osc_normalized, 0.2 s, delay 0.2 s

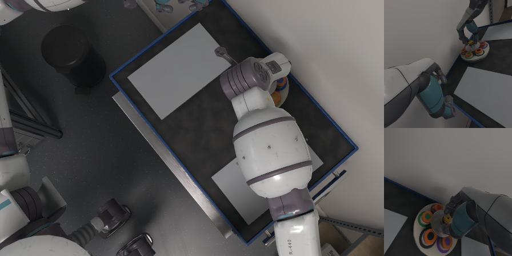R 837 76 107, 1 -2 -100, 99 -15 1, 29, tips 21 34 153, 34 83 155, 9 83 154. L 772 376 155, 0 0 -100, -82 58 0, 25, tips 24 -27 133, 25 -90 135, 9 -54 93. Base. Camera 486 -25 1042, 10 13 -99, 77 -63 0

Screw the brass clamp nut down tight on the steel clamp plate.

[-0.002, -0.004, 0.002, 0.000, 0.004, 0.470, 0.52, 0.000, 0.000, 0.000, 0.000, 0.000, 0.000, 0.000, 0.000, 0.000, 0.000, 0.000, 0.000, 0.000, 0.000, 0.000, 0.58, 0.000, 0.000, 0.000, 0.000, 0.000, 0.000, 0.000, 0.000, 0.000, 0.000, 0.000, 0.000]
